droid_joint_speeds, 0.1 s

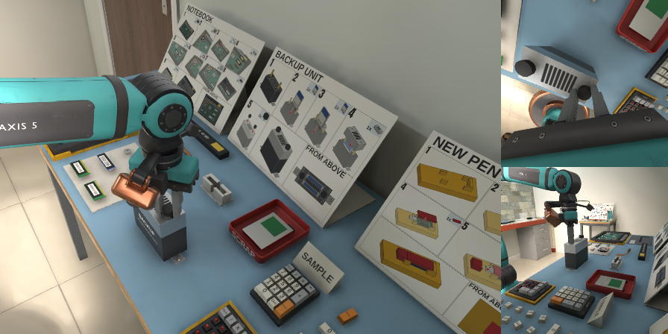R joints 22 -5 108 0 77 140, 563 -201 130, 0 0 -100, 31 -95 0, 24. Camera 186 -557 651, 70 35 -63, 50 -86 8

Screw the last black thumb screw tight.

[0.00, -0.01, 0.00, -0.01, 0.00, 0.13, 1.00]
